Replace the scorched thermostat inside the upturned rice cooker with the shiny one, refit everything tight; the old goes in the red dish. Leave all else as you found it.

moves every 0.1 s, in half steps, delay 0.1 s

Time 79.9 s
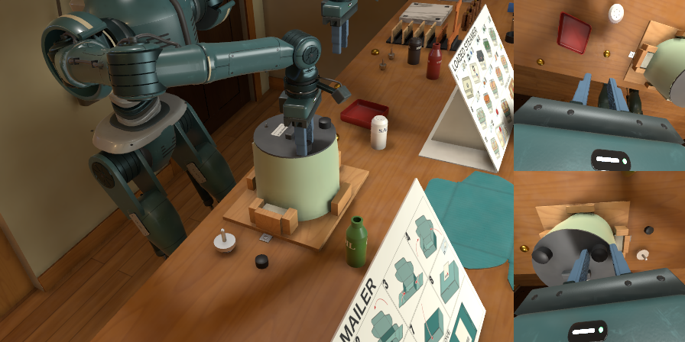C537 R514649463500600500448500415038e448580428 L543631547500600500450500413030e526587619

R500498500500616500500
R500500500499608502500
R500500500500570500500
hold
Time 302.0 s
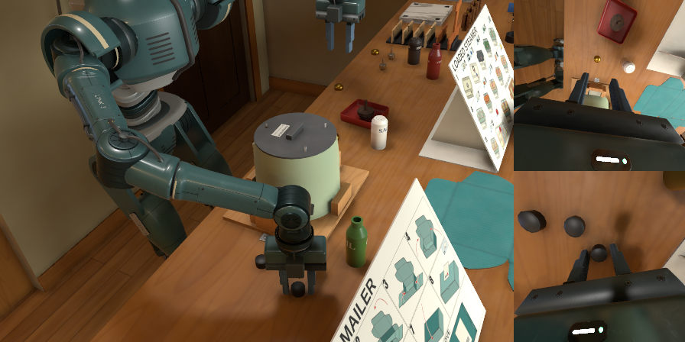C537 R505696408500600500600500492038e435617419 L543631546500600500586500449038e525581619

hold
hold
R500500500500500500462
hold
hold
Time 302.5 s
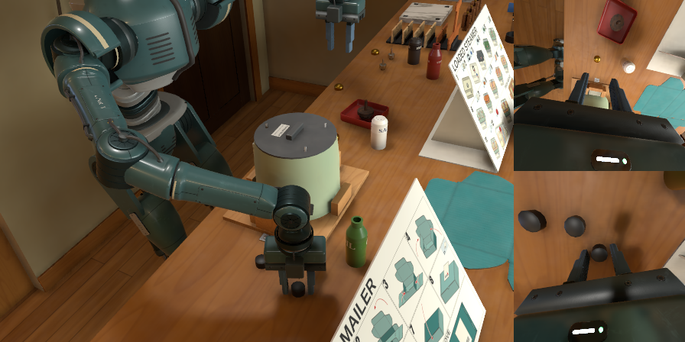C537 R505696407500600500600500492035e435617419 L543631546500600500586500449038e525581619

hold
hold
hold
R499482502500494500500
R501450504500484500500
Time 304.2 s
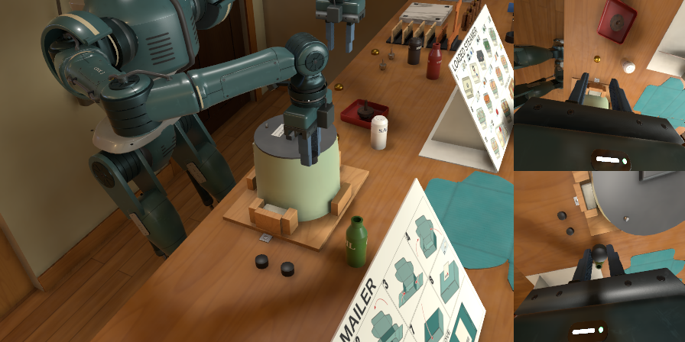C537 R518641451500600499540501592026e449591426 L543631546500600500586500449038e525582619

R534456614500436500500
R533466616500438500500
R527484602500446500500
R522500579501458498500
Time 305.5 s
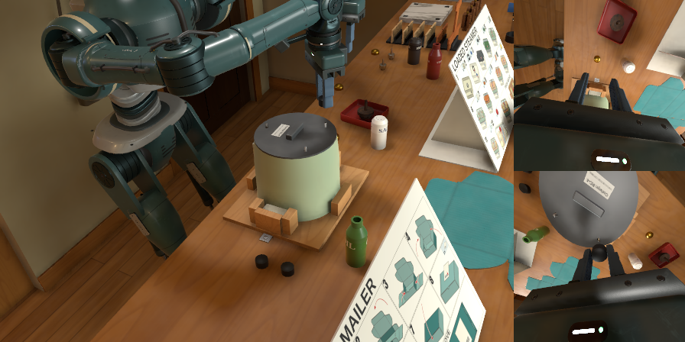C537 R527635485500600500475500597026e464588444 L543631546500600500586500449038e525582619

R501558496500480500500
R501560496500484500500
R501542498500492500500
R499528502
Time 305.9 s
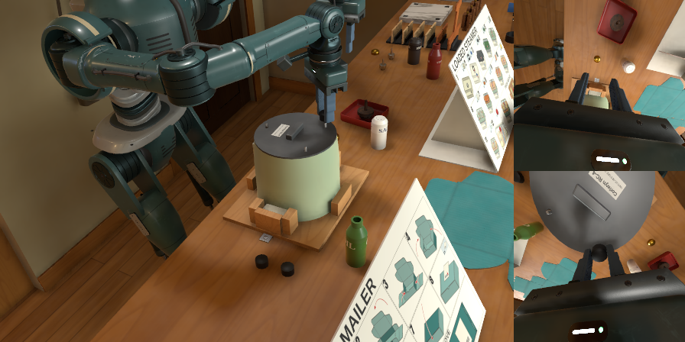C537 R527646484500600500465500594026e464594443 L543631546500600500586500449038e525582619

R500522500
hold
hold
hold
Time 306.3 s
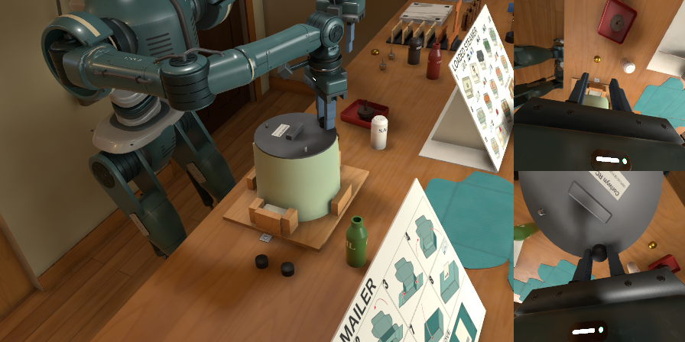C537 R527649484500600500464500593026e464595443 L543631546500600500586500449038e525582619

R500502500500550500500
R500504500500598500500
R500504500500620500500
R500504500500620500500
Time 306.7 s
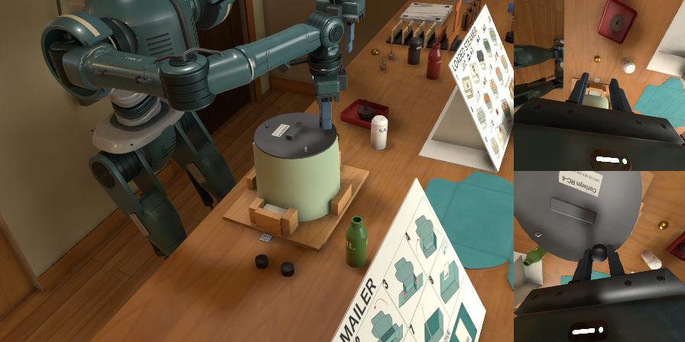C537 R527649484500600500519500598026e464595443 L543631546500600500586500449038e525582619

R500504500500622500500
R500504500500622500500
R500504500500620500500
R500504500502622501500
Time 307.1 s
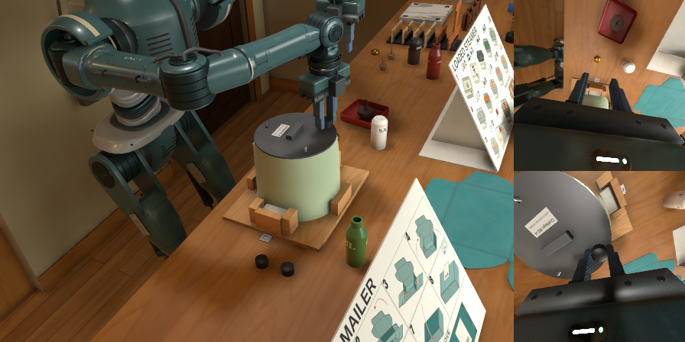C537 R527649484500600500582500557026e464595443 L543631546500600500586500449038e525582619

R500504500502622501500
R500504500499622502500
R500504500499624502500
R500504500502622501500
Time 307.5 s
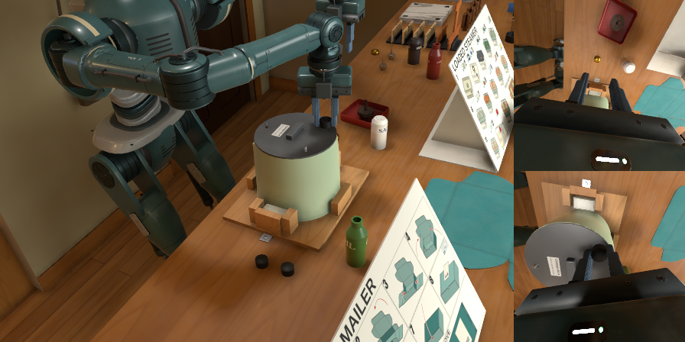C537 R527649484500600500593500463026e464595443 L543631546500600500586500449038e525582619

R500504500502622501500
R500504500502622501500e500490500
R500504500501622503500
R500504500501622503500
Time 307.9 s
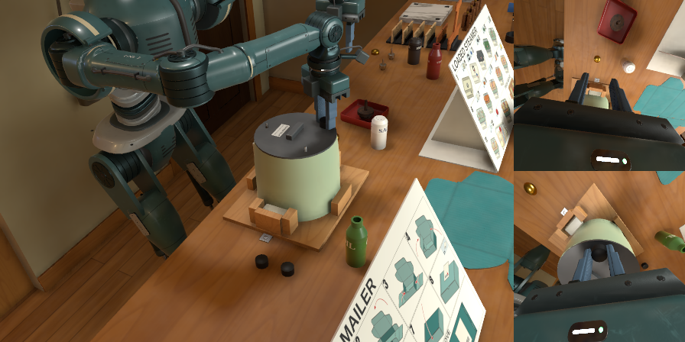C537 R527649484500600500530500405026e464593443 L543631546500600500586500449038e525582619

R500504500502620501500
R500504500502622501500
R500504500502620501500
R500504500502622501500
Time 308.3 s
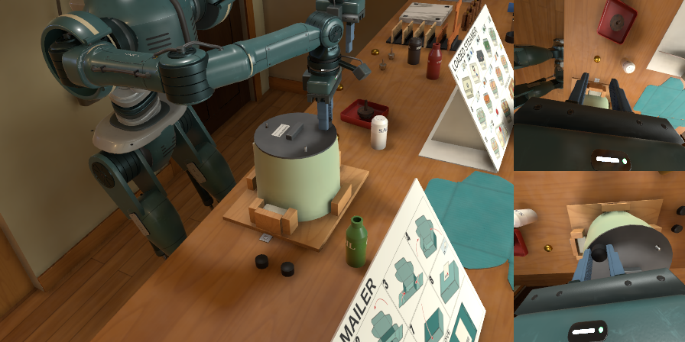C537 R527649484500600500455500410026e464593443 L543631546500600500586500449038e525582619

R500504500502622501500
R500504500502622501500
R500504500502622501500
R500504500502622501500
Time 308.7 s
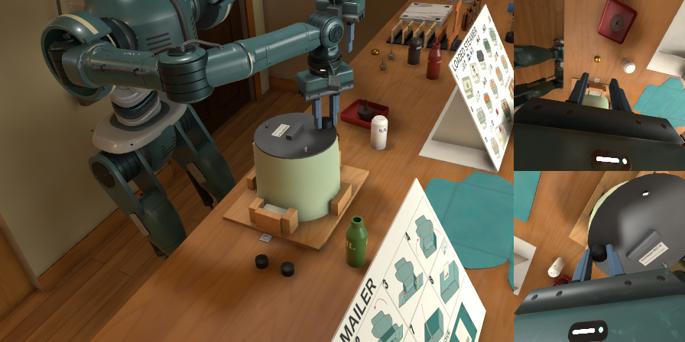C537 R527649484500600500401500488026e464592443 L543631546500600500586500449038e525582619

R500504500500622500500
R500504500500614500500
R500504500500572500500
R500504500500528500500
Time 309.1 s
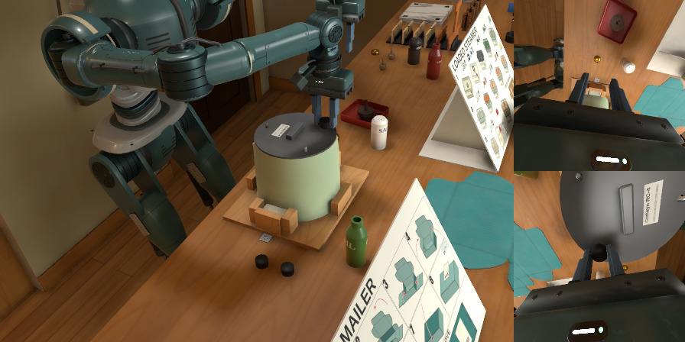C537 R527649484500600500419500558026e464591443 L543631546500600500586500449038e525582619

hold
hold
R500504500500494500512
R500502500500484500500
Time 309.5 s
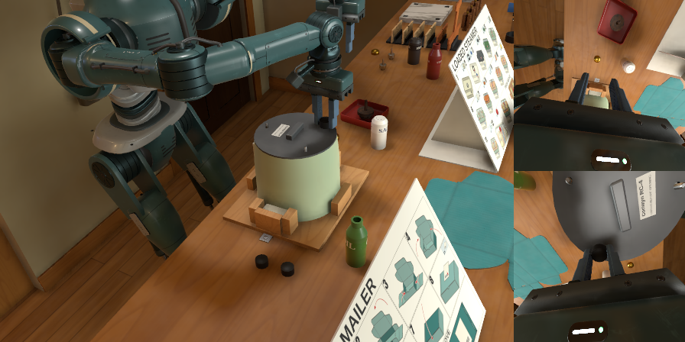C537 R527649484500600500420500560030e464591443 L543631546500600500586500449038e525582619

R500500500500444500500
R500498500500402500500
R500500500500382500500
R500500500500378500500
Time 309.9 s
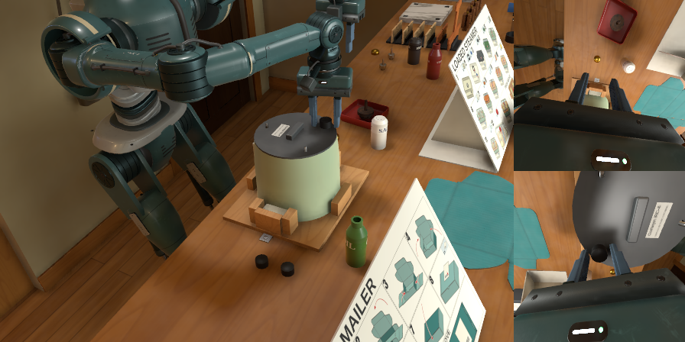C537 R527649484500600500400500505038e464592443 L543631546500600500586500449038e525582619

R500500500500378500500
R500500500500378500500
R500500500501378498500
R500500500501378498500
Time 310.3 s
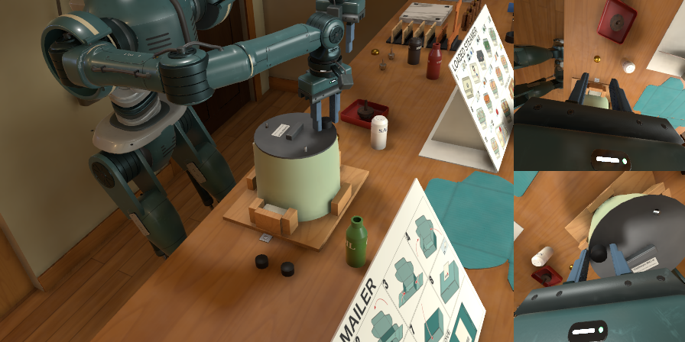C537 R527649484500600500433500426038e464593443 L543631546500600500586500449038e525582619

R500500500500376500500
R500500500500376500500
R500500500500378500500
R500500500501376498500
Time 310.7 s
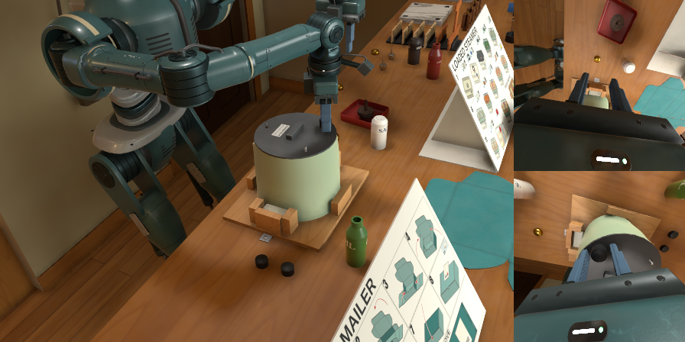C537 R527649484499600500516500401038e464594443 L543631546500600500586500449038e525582619

R499500502501376498500
R500500500501378498500
R500500500498378499500
R500500500498378499500
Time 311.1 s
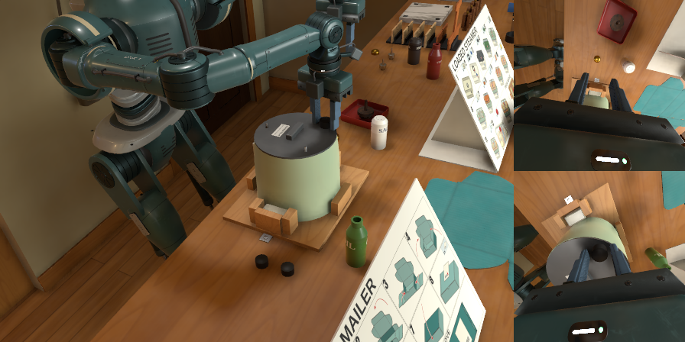C537 R527649484500600500587500450038e464595443 L543631546500600500586500449038e525582619

R500500500500376500500
R501500498500376500500
R501500498500378500500
R500500500500378500500
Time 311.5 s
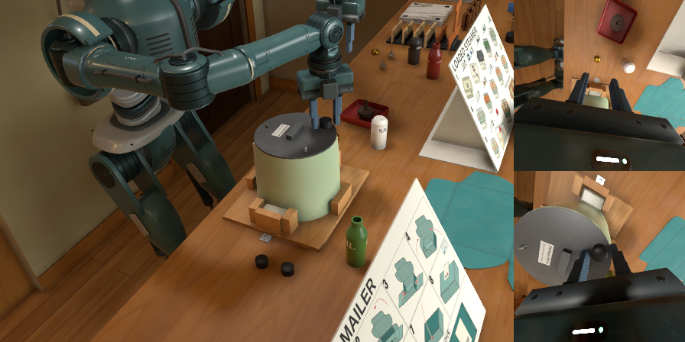C537 R527649484500600500593500536038e464595443 L543631546500600500586500449038e525582619

R499500502500376500500
R499500502500384500500
R500500500500426500500
R500500500500472500500
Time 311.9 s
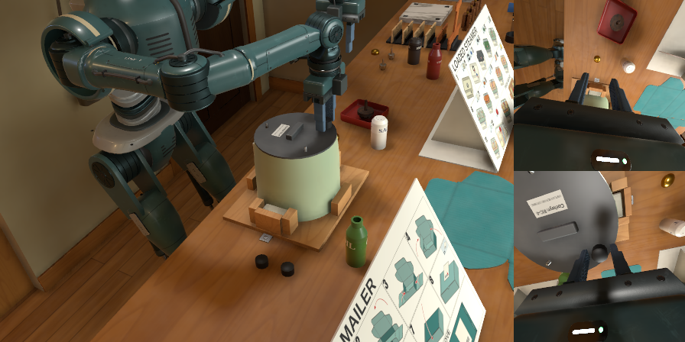C537 R527649484500600500542500591038e464596443 L543631546500600500586500449038e525582619

hold
hold
R500502500500504500462
R500502500500516500500
R500500500500556500500
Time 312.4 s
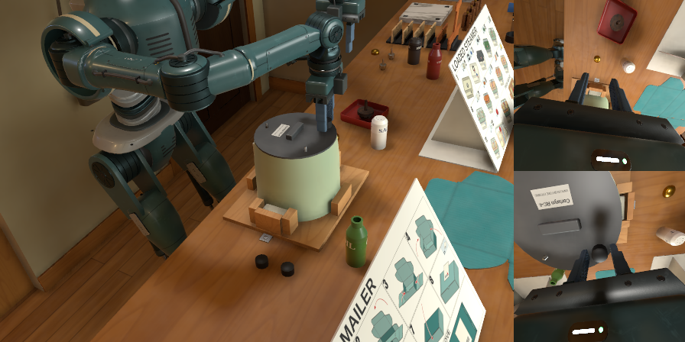C537 R527649484500600500542500591033e464596443 L543631546500600500586500449038e525582619

R500500500500596500500
R500500500500618500500
R500500500500622500500
R500500500500624500500
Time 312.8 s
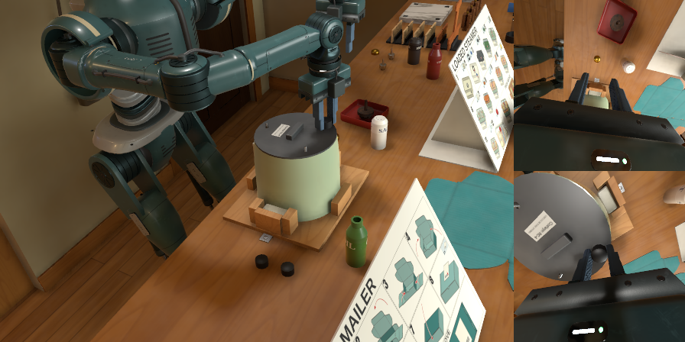C537 R527649484500600500590500543027e464595443 L543631546500600500586500449038e525582619

R500500500502624501500
R500500500502624501500e500492500
R500500500501624503500
R500500500499622502500
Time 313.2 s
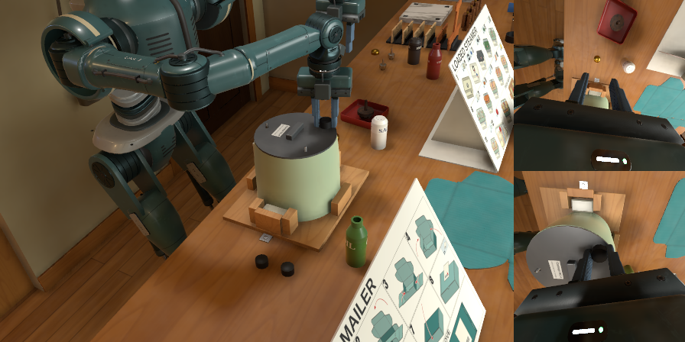C537 R527649484500600500590500456027e464594443 L543631546500600500586500449038e525581619

R500500500499622502500
R500500500502622501500
R500500500502622501500
R500500500502624501500
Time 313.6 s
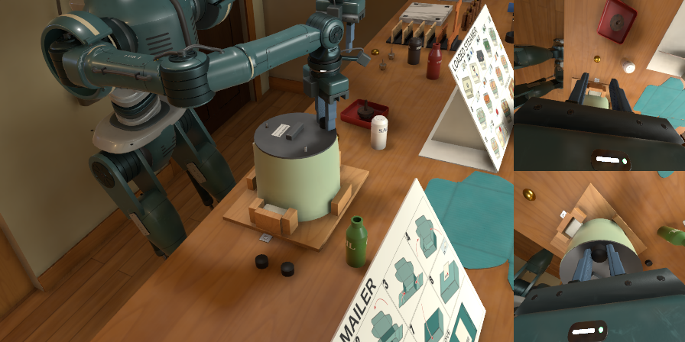C537 R527649484500600500534500406027e464594443 L543631546500600500586500449038e525582619

R500500500502622501500
R500500500502622501500
R500500500502622501500
R500500500502622501500
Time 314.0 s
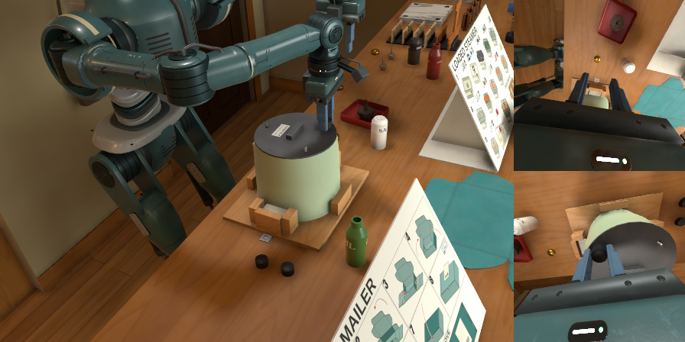C537 R527649484500600499447500415027e464593443 L543631546500600500586500449038e525582619

R500500500502624501500
R500500500502624501500
R500500500502622501500
R500500500500622500500
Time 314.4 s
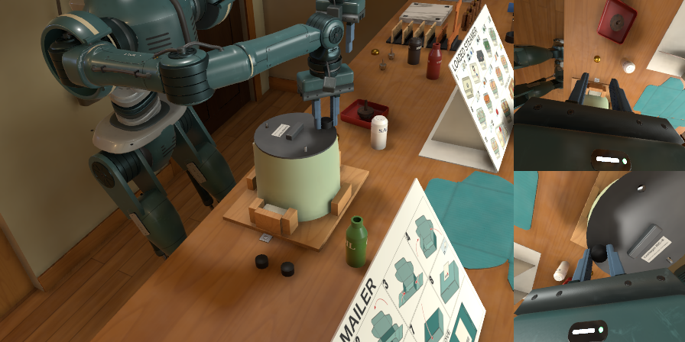C537 R527649484500600500400500498027e464593443 L543631546500600500586500449038e525582619

R500500500500616500500
R500500500500574500500
hold
hold
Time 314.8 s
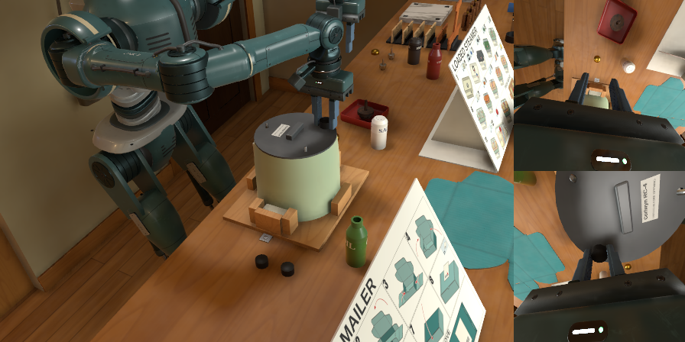C537 R527650484500600500420500560027e464592443 L543631546500600500586500449038e525582619

R500500500500500500500
hold
R500500500500500500511
R500498500500496500500
R500498500500484500500
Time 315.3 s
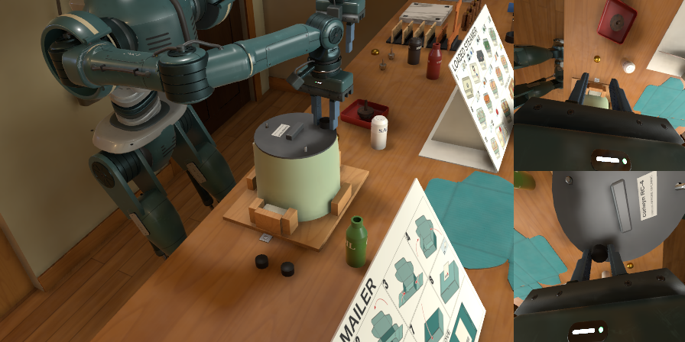C537 R527649484500600500419500559038e464592443 L543631546500600500586500449038e525582619

R500500500500446500500
R500500500500404500500
R500500500500382500500
R500500500500376500500
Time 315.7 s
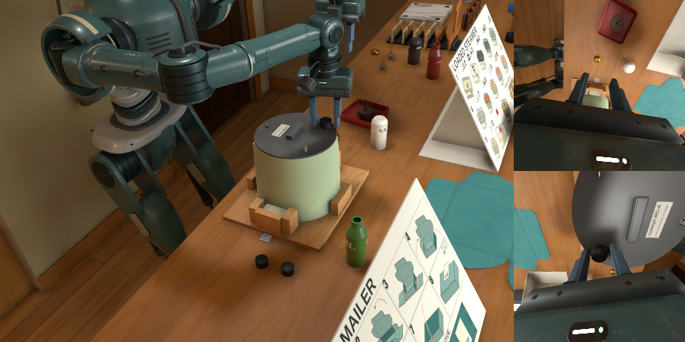C537 R527649484500600500400500505038e464593443 L543631546500600500586500449038e525582619

R500500500500378500500
R500500500501378498500
R500500500501378498500
R500500500500378500500
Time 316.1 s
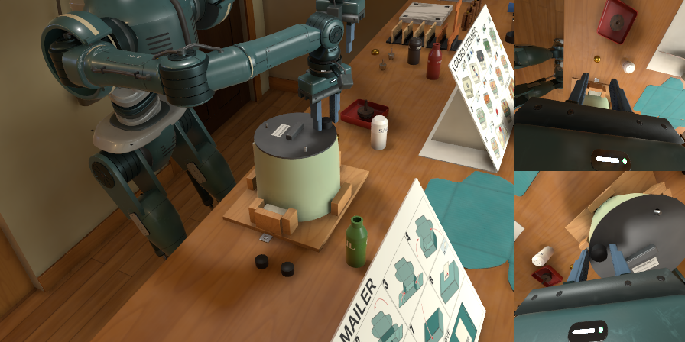C537 R527649484500600500434500425038e464594442 L543631546500600500586500449038e525582619

R500500500500378500500
R500500500500376500500
R500500500501376498500
R500500500501378498500
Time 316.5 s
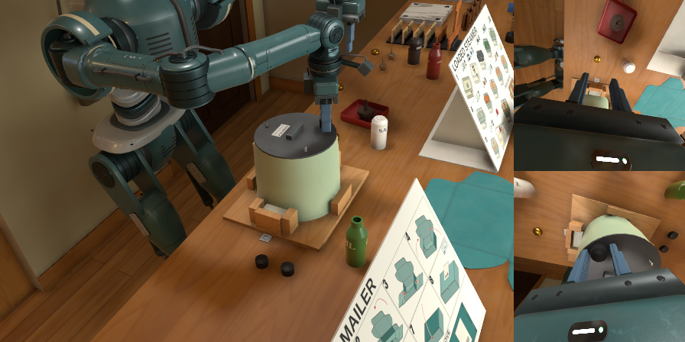C537 R527649484499600500505500400038e464594443 L543631546500600500586500449038e525582619

R500500500501378498500
R500500500498378499500
R500500500498378499500
R500500500500378500500
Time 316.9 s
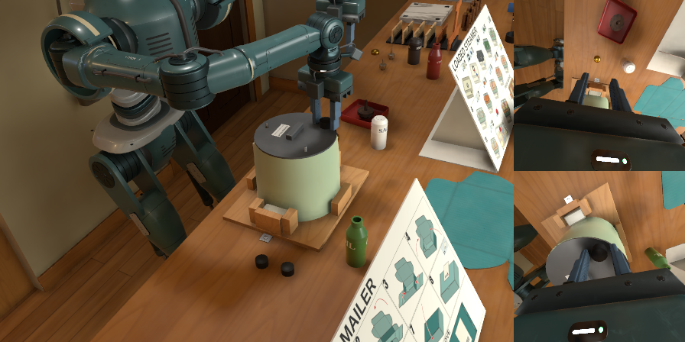C537 R527649484500600500587500451038e464595443 L543631546500600500586500449038e525582619

R500500500500378500500
R500500500500376500500
R500500500500376500500
R500500500500376500500
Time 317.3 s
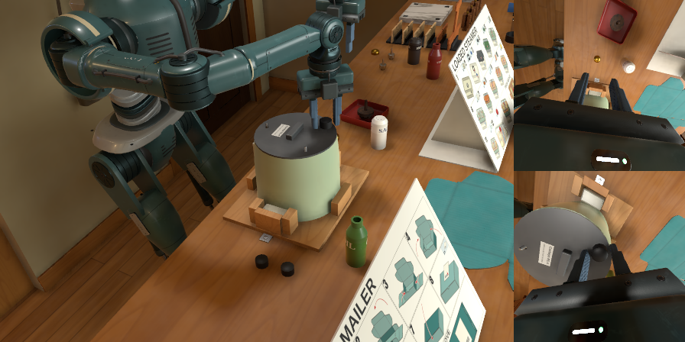C537 R527649484500600500593500537038e464595443 L543631546500600500586500449038e525582619

R500500500500378500500
R500500500500386500500
R500502500500426500500
hold
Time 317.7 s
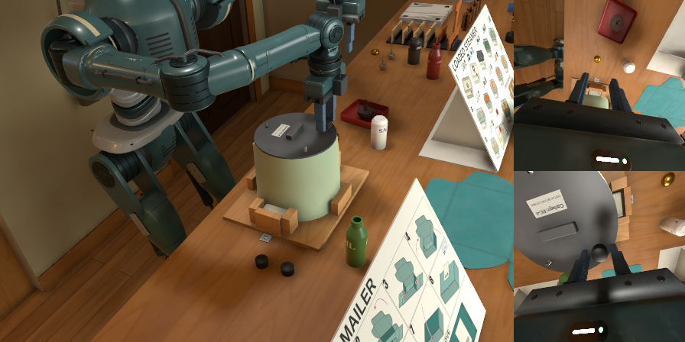C537 R527649484500600500542500591038e464596443 L543631546500600500586500449038e525582619

R500500500
hold
R500500500500500500462
R500500500500504500500
R500500500500516500500
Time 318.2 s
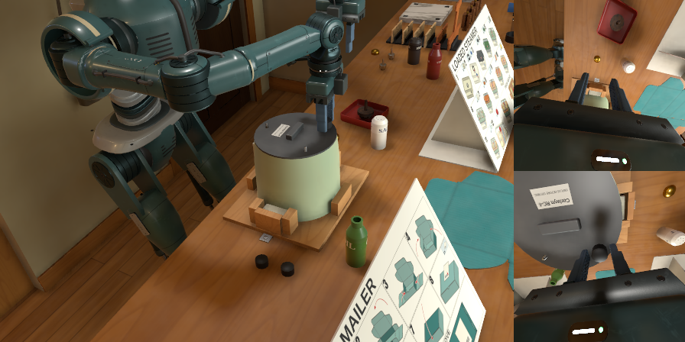C537 R527649484500600500541500591038e464596443 L543631546500600500586500449038e525582619

R500500500500556500500
R500500500500596500500
R500500500500616500500
R500500500500620500500e500494500
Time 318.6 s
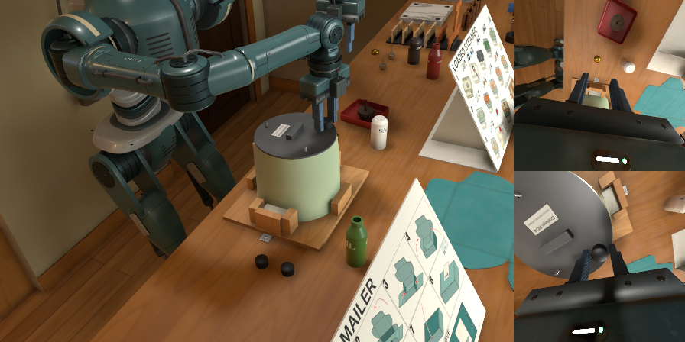C537 R527649484500600500585500553027e464596443 L543631546500600500586500449038e525582619

R500500500500624500500
R500500500502624501500
R500500500502622501500
R500500500500624500500
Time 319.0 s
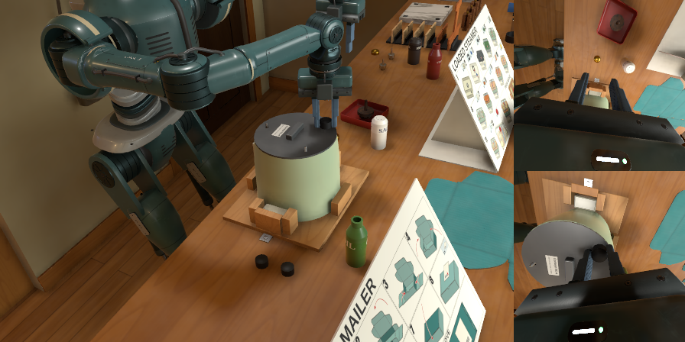C537 R527649484500600500594500467026e464595443 L543631546500600500586500449038e525581619

R500500500499624502500
R500500500499624502500
R500500500501624503500
R500500500502622501500
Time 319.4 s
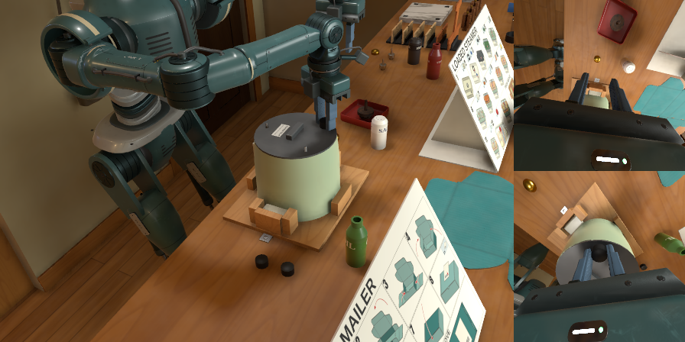C537 R527649484500600500533500406026e464595443 L543631546500600500586500449038e525581619

R500500500502622501500
R500500500502622501500e498488499
R500500500502624501500
R500500500502624501500
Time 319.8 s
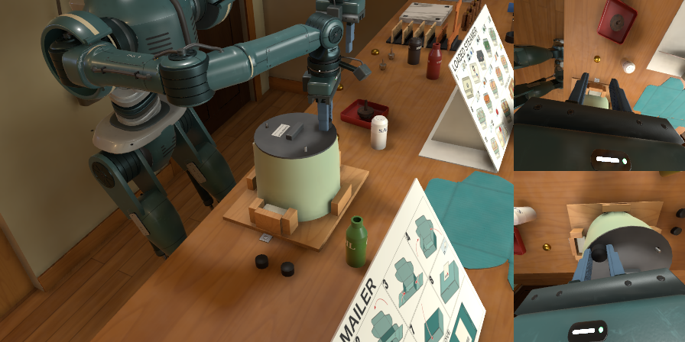C537 R527649484500600499448500415026e464593443 L543631546500600500586500449038e525582619

R500500500502624501500
R500500500502622501500
R500500500502622501500
R500500500502624501500
